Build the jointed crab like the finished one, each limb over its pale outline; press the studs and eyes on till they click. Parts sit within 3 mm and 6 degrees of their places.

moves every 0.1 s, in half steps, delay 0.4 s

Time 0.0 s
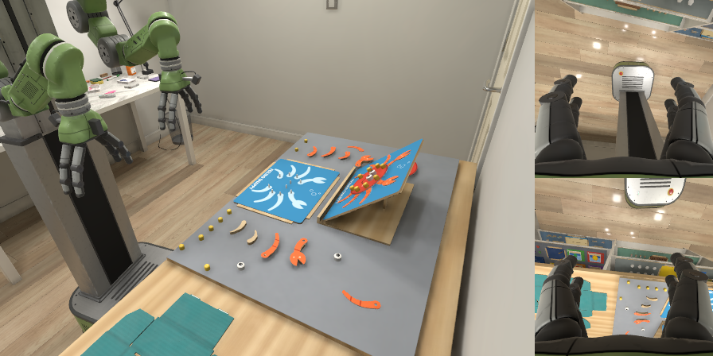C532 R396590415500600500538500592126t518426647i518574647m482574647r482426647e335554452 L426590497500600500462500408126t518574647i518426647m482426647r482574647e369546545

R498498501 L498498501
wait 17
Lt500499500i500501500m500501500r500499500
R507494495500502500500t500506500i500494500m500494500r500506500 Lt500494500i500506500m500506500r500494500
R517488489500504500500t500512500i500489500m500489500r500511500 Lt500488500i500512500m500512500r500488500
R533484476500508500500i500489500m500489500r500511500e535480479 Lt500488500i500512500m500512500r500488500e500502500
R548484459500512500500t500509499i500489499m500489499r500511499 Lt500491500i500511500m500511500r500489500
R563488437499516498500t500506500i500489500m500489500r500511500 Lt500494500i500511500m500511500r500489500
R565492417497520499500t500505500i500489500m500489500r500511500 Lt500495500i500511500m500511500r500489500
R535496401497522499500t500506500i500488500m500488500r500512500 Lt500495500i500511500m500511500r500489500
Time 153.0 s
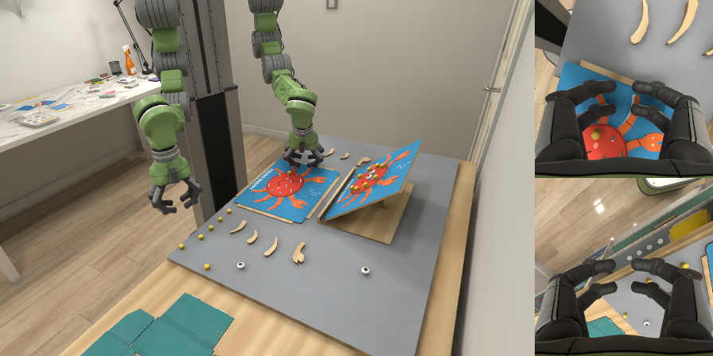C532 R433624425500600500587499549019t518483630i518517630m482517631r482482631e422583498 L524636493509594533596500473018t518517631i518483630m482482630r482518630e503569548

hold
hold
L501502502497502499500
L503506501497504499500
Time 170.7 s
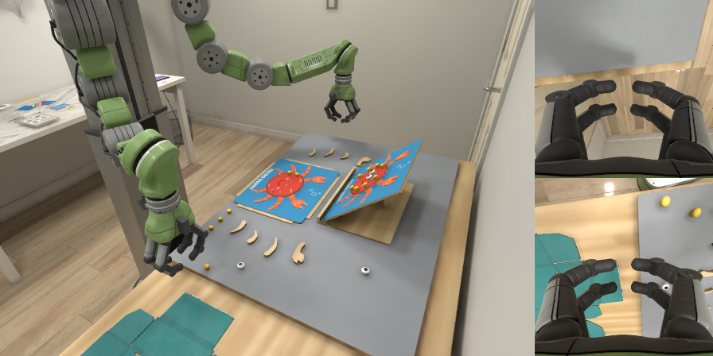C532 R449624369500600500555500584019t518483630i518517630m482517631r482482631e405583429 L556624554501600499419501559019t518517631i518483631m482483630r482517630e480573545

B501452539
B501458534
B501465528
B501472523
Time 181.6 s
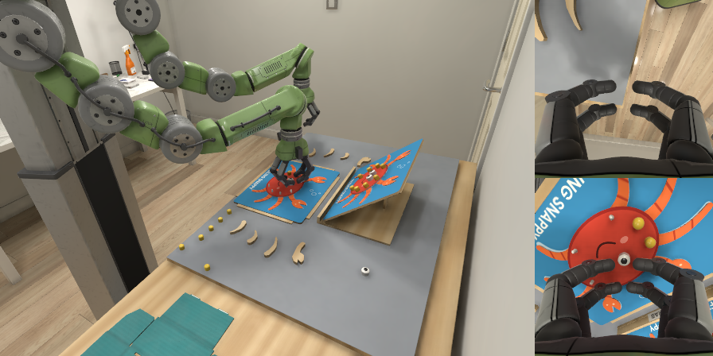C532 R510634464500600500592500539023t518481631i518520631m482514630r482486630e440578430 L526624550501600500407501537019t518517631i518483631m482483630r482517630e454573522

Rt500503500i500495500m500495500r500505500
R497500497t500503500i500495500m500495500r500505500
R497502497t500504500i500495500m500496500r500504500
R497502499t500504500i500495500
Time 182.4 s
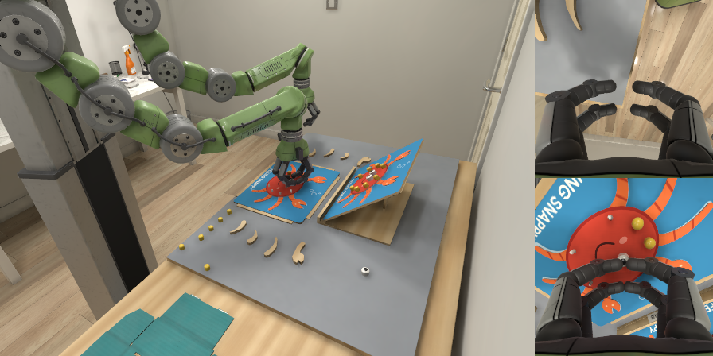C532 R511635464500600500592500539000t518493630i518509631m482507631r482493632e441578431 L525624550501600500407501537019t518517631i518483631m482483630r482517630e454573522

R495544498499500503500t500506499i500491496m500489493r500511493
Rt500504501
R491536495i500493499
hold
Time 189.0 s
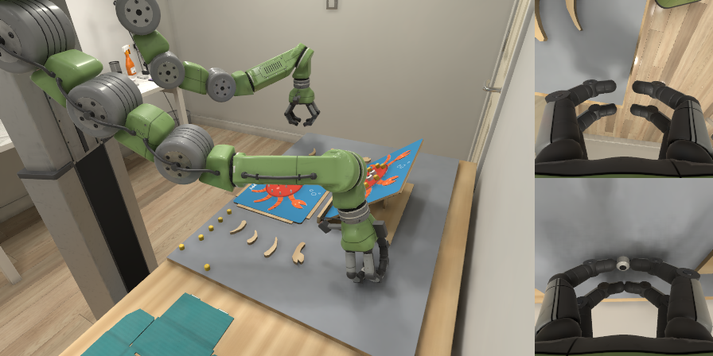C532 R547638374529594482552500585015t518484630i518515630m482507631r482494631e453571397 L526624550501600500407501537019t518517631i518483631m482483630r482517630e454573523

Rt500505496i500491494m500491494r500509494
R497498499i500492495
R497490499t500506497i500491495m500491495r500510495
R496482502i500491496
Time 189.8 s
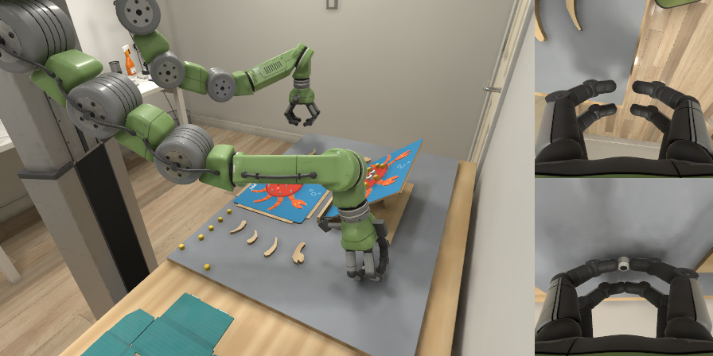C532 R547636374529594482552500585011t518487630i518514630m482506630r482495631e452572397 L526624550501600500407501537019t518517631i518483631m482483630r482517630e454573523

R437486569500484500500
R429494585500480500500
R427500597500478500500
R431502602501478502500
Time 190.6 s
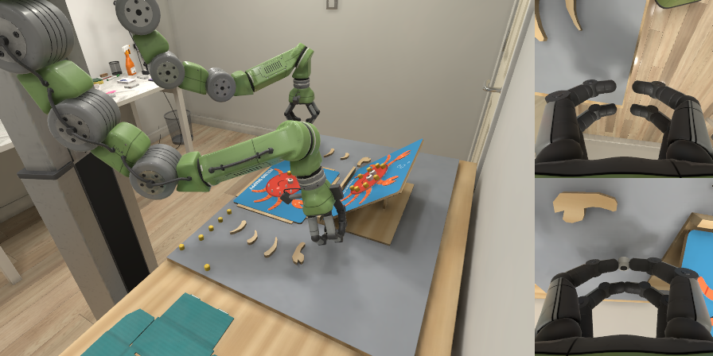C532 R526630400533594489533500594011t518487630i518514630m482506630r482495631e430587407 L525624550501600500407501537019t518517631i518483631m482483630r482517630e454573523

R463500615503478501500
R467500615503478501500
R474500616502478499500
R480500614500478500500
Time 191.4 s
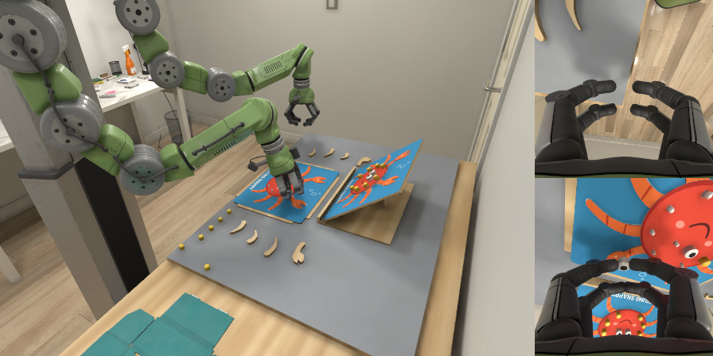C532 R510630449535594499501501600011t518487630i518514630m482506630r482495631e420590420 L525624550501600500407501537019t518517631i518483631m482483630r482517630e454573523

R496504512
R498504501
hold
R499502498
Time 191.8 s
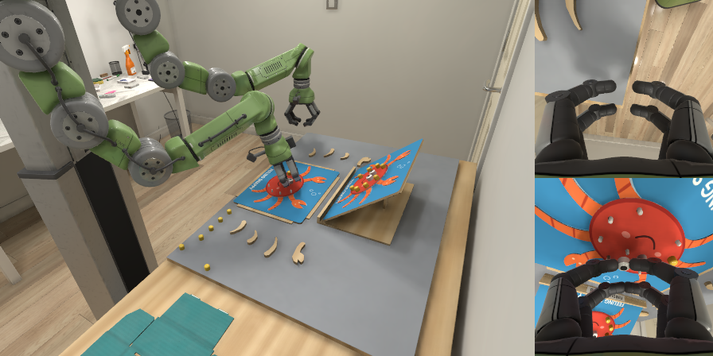C532 R509631462534594502493500600011t518487630i518514630m482506630r482495631e422589424 L526624550501600500407501537019t518517631i518483631m482483630r482517630e454573522

hold
hold
hold
R497504497
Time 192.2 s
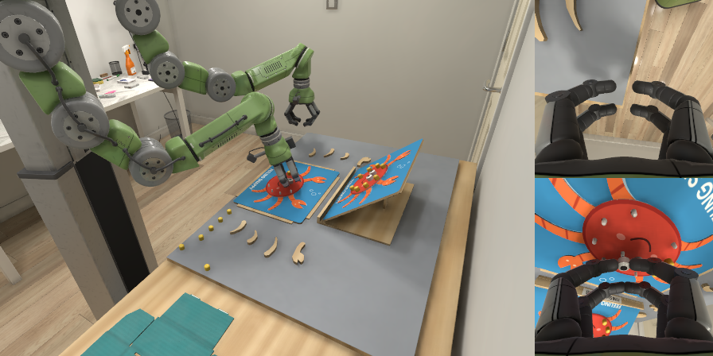C532 R510632462534594503492500600011t518487630i518514630m482506630r482495631e422589424 L525624550501600500407501537019t518517631i518483631m482483630r482517630e454573522

R496510495
R497510497
R497508499
R497508499
R497506497
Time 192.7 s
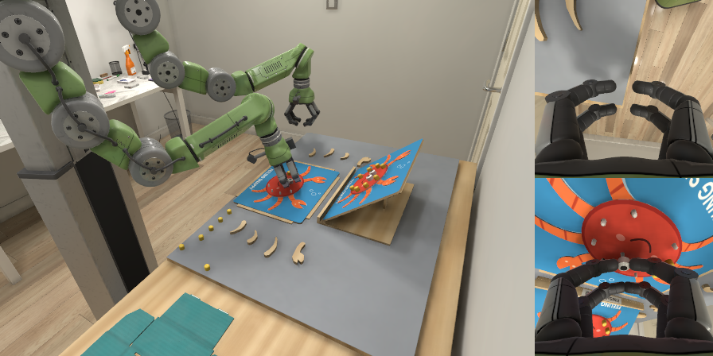C532 R509634462534594503492500600011t518487630i518514630m482506630r482495631e421589424 L525624550501600500407501537019t518517631i518483631m482483630r482517630e454573523

hold
R499500498
hold
hold
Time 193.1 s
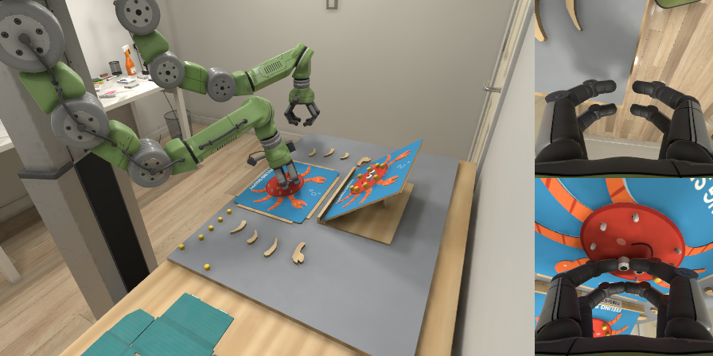C532 R509635462534594503492500600011t518487630i518514631m482506630r482495631e421590423 L525624550501600500407501537019t518517631i518483631m482483630r482517630e454573523

R497498499
hold
Rt500502499i500495498m500495498r500505498
Rt500501500i500499500m500499500r500501500
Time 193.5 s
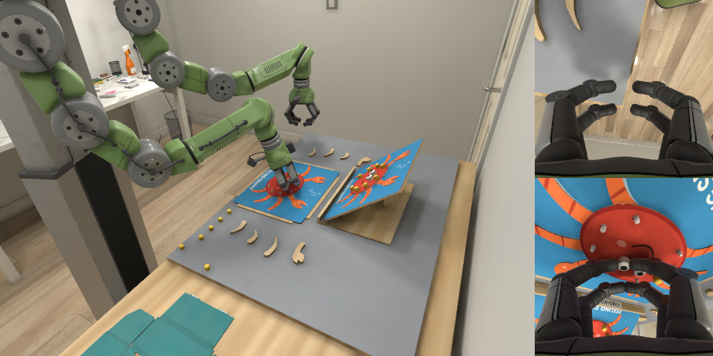C532 R509636462534594503492500600011t518487630i518514631m482506630r482495631e421590423 L525624550501600500407501537019t518517631i518483631m482483630r482517630e454573523

R497496499t500499500i500501500m500501500r500499500
Rt500498500i500502500m500502500r500498500
Rt500497499i500502499m500502499r500498499
Rt500497499i500503499m500503499r500497499
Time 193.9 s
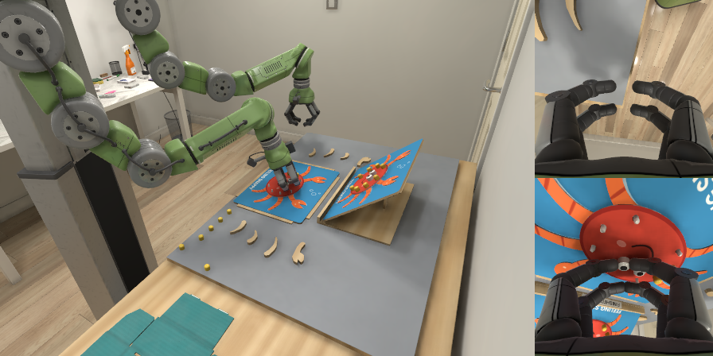C532 R509636462534594503492500600012t518486631i518514631m482507631r482494631e421590423 L526624550501600500407501537019t518517631i518483631m482483630r482517630e454573523

Rt500496500i500505500m500509500r500491500
Rt500498500i500503500r500490500
Rt500500501i500500501
Ri500498500m500503500
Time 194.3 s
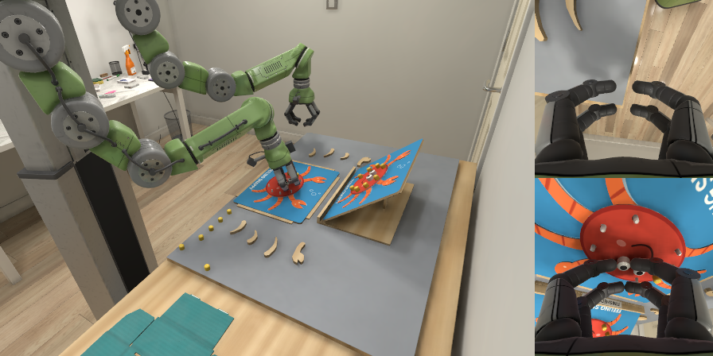C532 R509635462534594503492500600017t518483630i518517630m482509630r482492631e421590423 L526624550501600500407501537019t518517631i518483631m482483630r482517630e454573523

R499498498499500507500
R501498497498500520500
R502494499499500529500
R503494501498500531500
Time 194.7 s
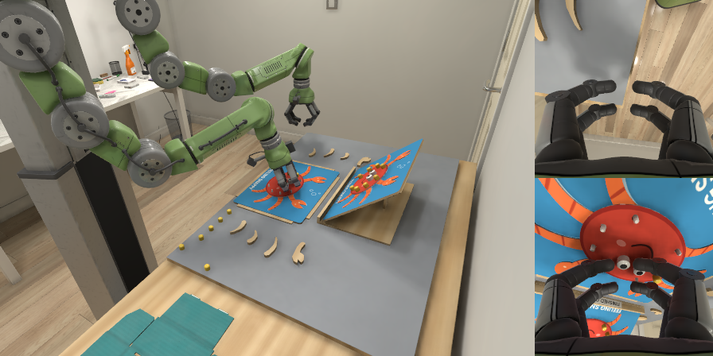C532 R509635462534594503492500600020t518482631i518518631m482517631r482483631e421590423 L525624550501600500407501537019t518517631i518483631m482483630r482517630e454573523

R503494501498500531500
R502494499498500531500
R499496498499500524500
hold
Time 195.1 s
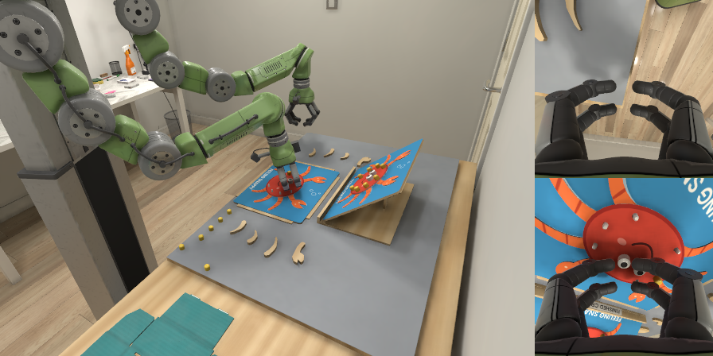C532 R509635462517599501492500600020t518482631i518518631m482517631r482482631e430584427 L526624550501600500407501537019t518517631i518483631m482483630r482517630e454573523

hold
hold
R497498499500500500500t500506500i500495500m500495500r500505500
hold
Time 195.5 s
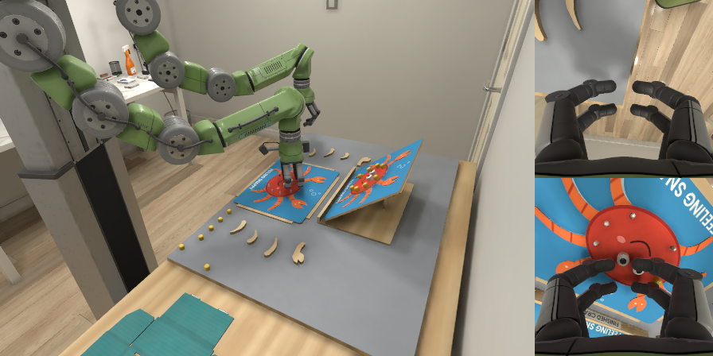C532 R509635462500600500492500600020t518482631i518518631m482517631r482482631e439578429 L526624550501600500407501537019t518517631i518483631m482483630r482517630e454573522

Ri500495500m500495500r500505500
Rt500503500i500495500m500495500r500505500
R497500497t500503500i500495500m500495500r500505500
Rt500503500i500495500m500495500r500505500
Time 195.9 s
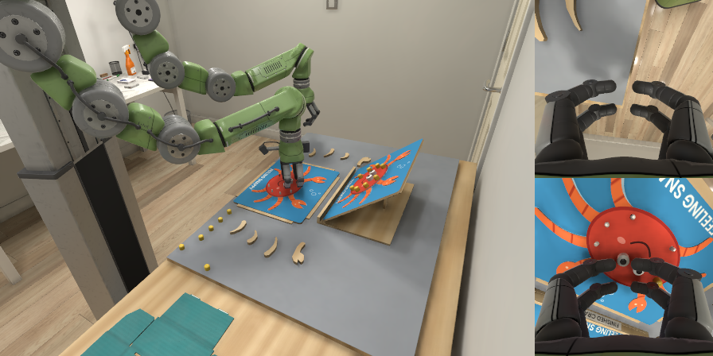C532 R509635462500600500492500600012t518486631i518515631m482514631r482485631e439578430 L525624550501600500407501537019t518517631i518483631m482483630r482517630e454573522

R497500497t500504500i500495500m500495500r500505500
R497502499t500504500i500495500m500495500r500505500
R497510499t500504500
R497520499t500500499i500498499m500498498r500502498
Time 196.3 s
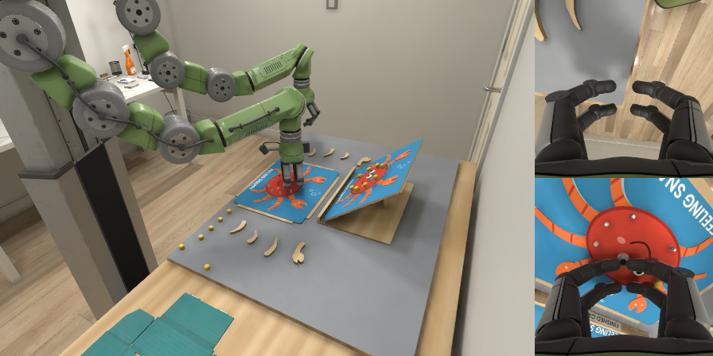C532 R509635462500600500492500600002t518490631i518509631m482508631r482491631e439578429 L525624550501600500407501537019t518517631i518483631m482483630r482517630e454573522

R497532497t500502498i500495497m500494496r500506496
R497542497t500504498i500492496m500491494r500509494
R496540495t500506499i500491497m500490494r500510494
R496538495
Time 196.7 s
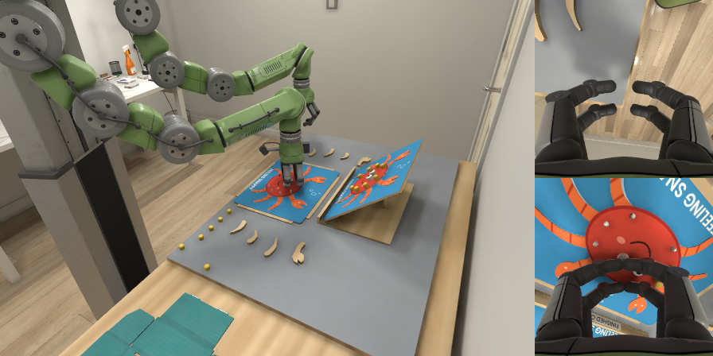C532 R510635463500600500492500600000t518493630i518506630m482506632r482493632e439578430 L525624550501600500407501537019t518517631i518483631m482483630r482517630e454573522

Rt500505501
hold
R494532496i500492500
R494512496t500502503i500497502m500496497r500504497
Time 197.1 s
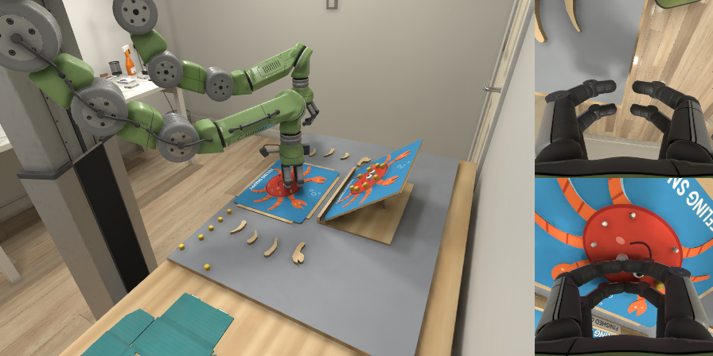C532 R510637463500600501492499600000t518493626i518505626m482506630r482494630e441577430 L525624550501600500407501537019t518517631i518483631m482483630r482517630e454573523

R494490496t500495504i500505504m500505499r500495499
R496484495t500490504i500512504m500511500r500489500
R495484498m500511501r500489501
R486484497500502500500r500492501
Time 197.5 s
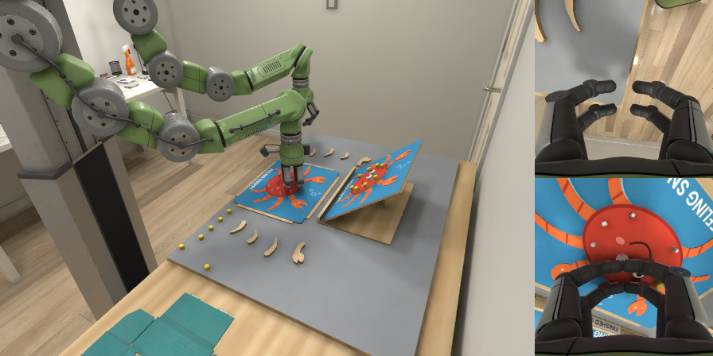C532 R510636463499600501492499600000t518493627i518505627m482506630r482494630e440577430 L525624550501600500407501537019t518517631i518483631m482483630r482517630e454573523

R478484498499504503500i500504500
R468488496499506509500
R455492497500510515500m500501500
R438496497499514520500
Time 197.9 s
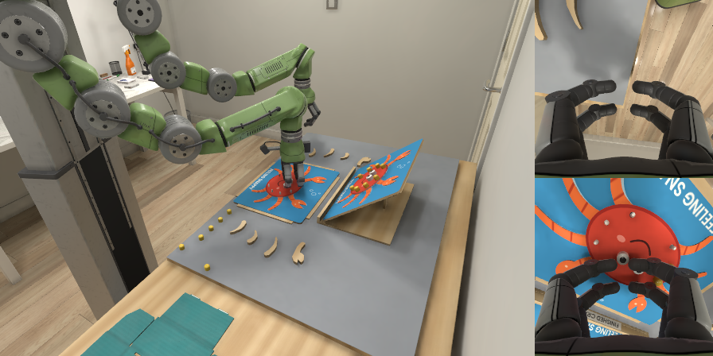C532 R509634462499600500493500600017t518483631i518516631m482516631r482484631e439578429 L526624550501600500407501537019t518517631i518483631m482483630r482517630e454573522

R425496496499516524500
R416500496501518528500
R416502496502518527500
R429508497503516523500
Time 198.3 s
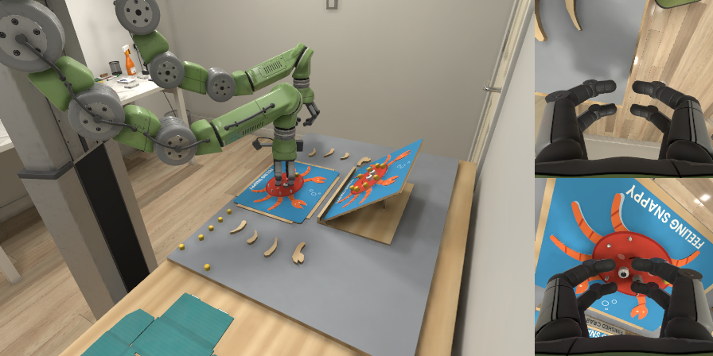C532 R499632462490599500500500600019t518483631i518517631m482517631r482483631e436579429 L526624550501600500407501537019t518517631i518483631m482483630r482517630e454573523

R445512497501512519500
R462514496501508513500e489496494 Le503502501
R477512496501504508500
R488510498
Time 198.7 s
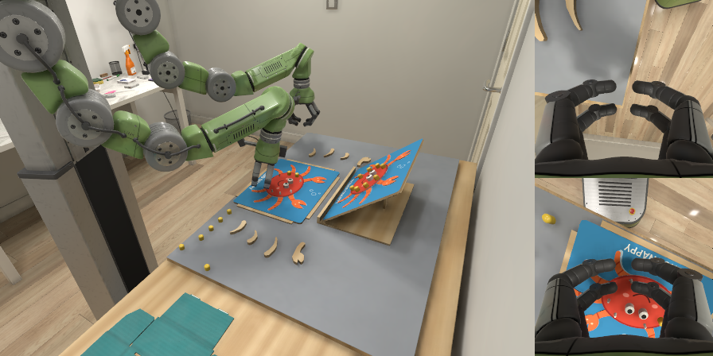C532 R482632462473596504513500599019t518483631i518517631m482517631r482483631e430581426 L525624550501600500407501537019t518517631i518483631m482483630r482517630e454573522

R495508498
R497502499
hold
hold
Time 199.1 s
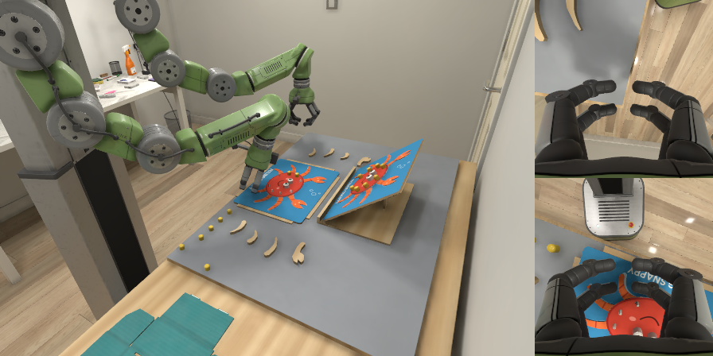C532 R477635461466594505517500599019t518483631i518517631m482517631r482483631e428581425 L526624550501600500407501537019t518517631i518483631m482483630r482517630e454573523

hold
R499504498
R499510498
R500508500500502500500
R498504501
R497502503500504500500
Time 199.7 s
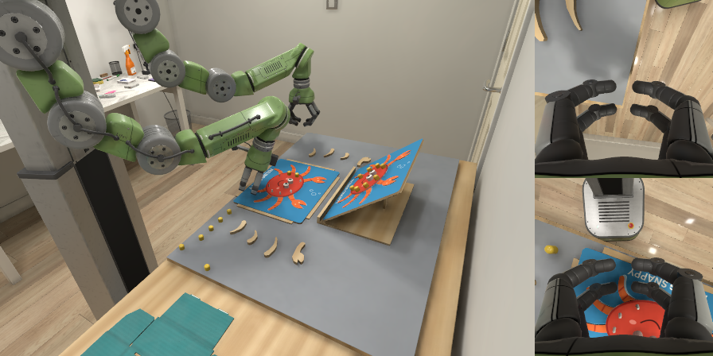C532 R477636461466594505517500599019t518483631i518517631m482517631r482483631e428582425 L525624550501600500407501537019t518517631i518483631m482483630r482517630e454573523

R496500506500508500500
R496500506502510499500
R497500503502510499500
hold
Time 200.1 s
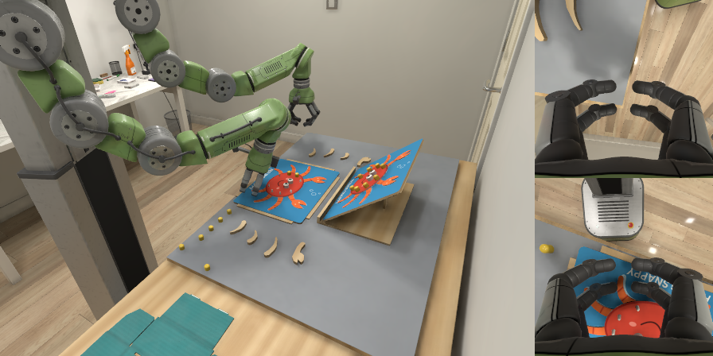C532 R477637462466594506518500598019t518483631i518517631m482517630r482483630e428582425 L526624550501600500407501537019t518517631i518483631m482483630r482517630e454573523

R497498499m500501501
R497494497r500499501
R496490495m500502501
R498492496m500501500
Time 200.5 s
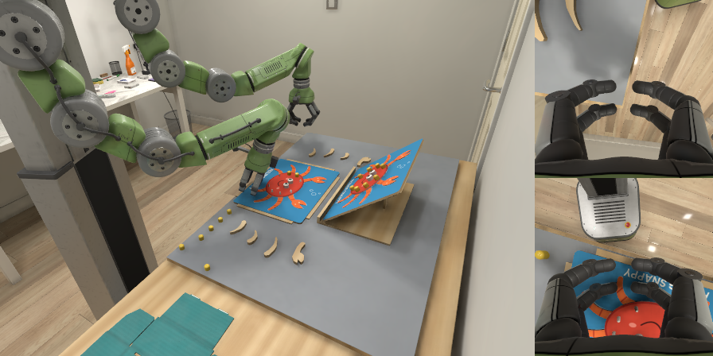C532 R477637463467594509524500597019t518483631i518517631m482517630r482483630e428583424 L525624550501600500407501537019t518517631i518483631m482483630r482517630e454573523

hold
Rm500499500
hold
hold
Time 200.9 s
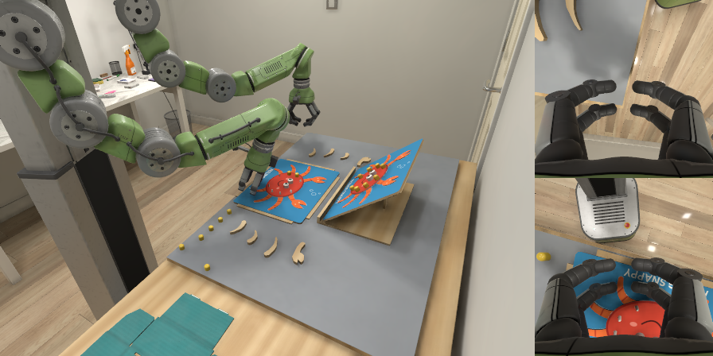C532 R477636463467594509524500597019t518483631i518517631m482518631r482482631e428583424 L526624550501600500407501537019t518517631i518483631m482483630r482517630e454573523

hold
R497492499
R497484497
R494478492499506498500
R491478482498512496500
R485482469496522491500
R480490456495534487500
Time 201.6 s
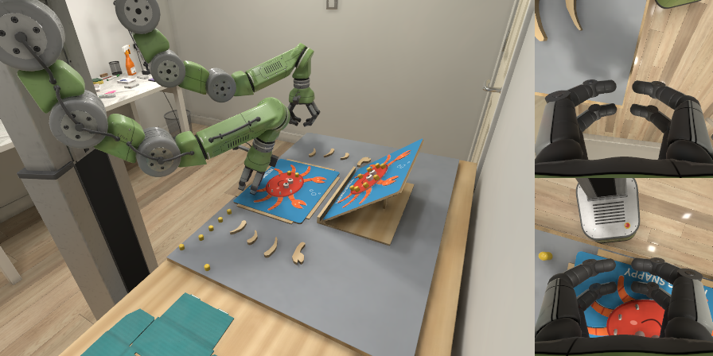C532 R477635463467594509524500597019t518483631i518517631m482517631r482482631e428582424 L526624550501600500407501537019t518517631i518483631m482483630r482517630e454573523

R471496440491546482500
R468500427488556481500
R466504421483560481500
R466506421482560482500
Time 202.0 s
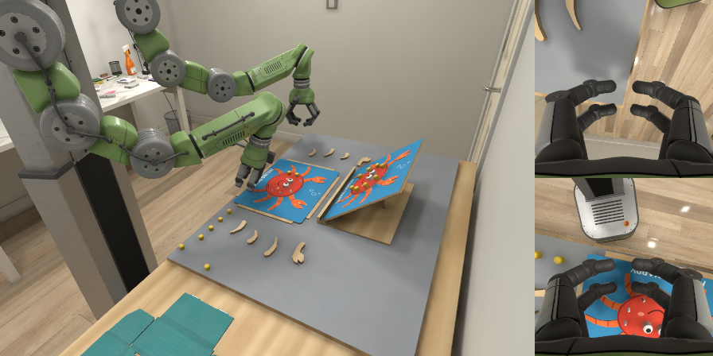C532 R475631458473596511536500593019t518483631i518517631m482517631r482482631e420585420 L526624550501600499407501537019t518517631i518483631m482483630r482517630e454573523

R471508434483550485500
R477510449485540491500
R484512466489528494500
R489510479492516497500
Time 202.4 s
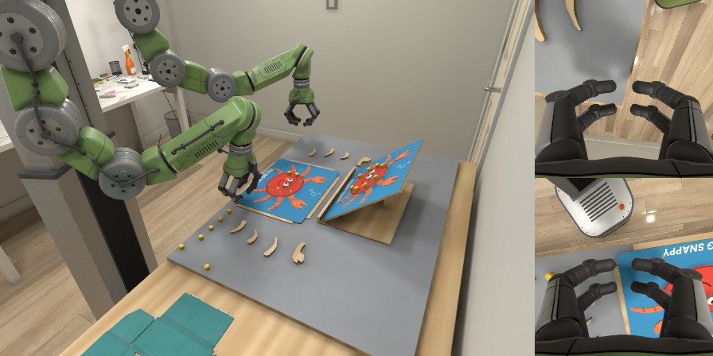C532 R469632443492599509571500570019t518483631i518517631m482517631r482482631e403592411 L525624550501600500407501537019t518517631i518483631m482483630r482517630e454573523

R494508490
R498504496
R499502498500500500500
hold
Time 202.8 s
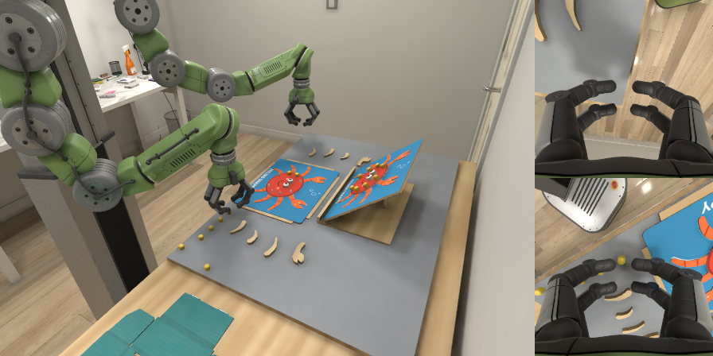C532 R465634432500600500588500548019t518483631i518517631m482517631r482482631e395594408 L525624550501600500407501537019t518517631i518483631m482483630r482517630e454573523

hold
hold
hold
R500510500
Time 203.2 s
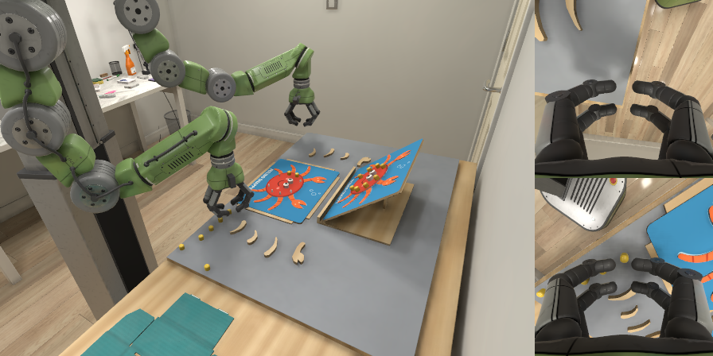C532 R465635432500600500588500548019t518483631i518517631m482517631r482482631e395595408 L525624550501600500407501537019t518517631i518483631m482483630r482517630e454573523

R500520500
R499520498
R499516498
R499512498
R497508499
hold
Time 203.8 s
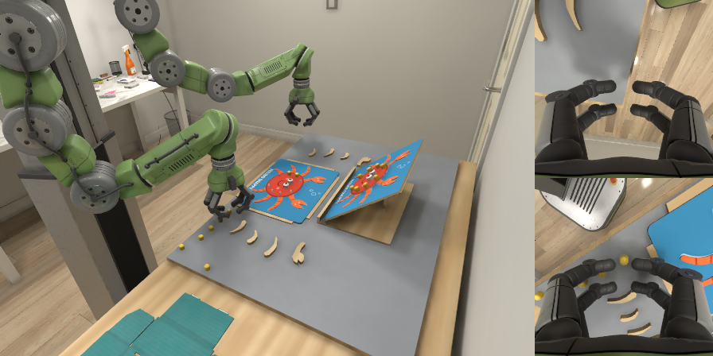C532 R465638432500600500588501548019t518483631i518517631m482517631r482482631e395595408 L525624550501600500407501537019t518517631i518483631m482483630r482517630e454573523

hold
hold
Rt500505500i500495500m500494500r500505500
hold
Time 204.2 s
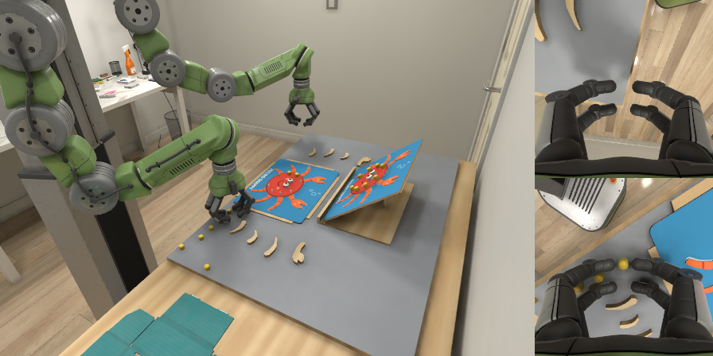C532 R465640432500600500588500548019t518483631i518517631m482517631r482482631e394596408 L525624550501600500407501537019t518517631i518483631m482483630r482517630e454573523

Ri500495500r500506500
Rt500503500i500495500m500494500r500506500
Rt500498500i500500499m500494500r500506500
Rr500506500
Ri500501499m500495499r500506499
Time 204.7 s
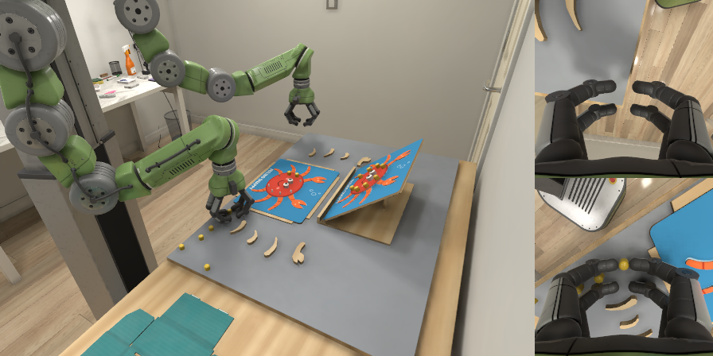C532 R465640432500600500588500548011t518487631i518514631m482512631r482486631e394596408 L525624550501600500407501537019t518517631i518483631m482483630r482517630e454573523

Rt500502499i500497499m500498498r500502498
Rt500505498i500493498m500495497r500504497
Rt500507497i500490496m500492495r500507495
R497496499
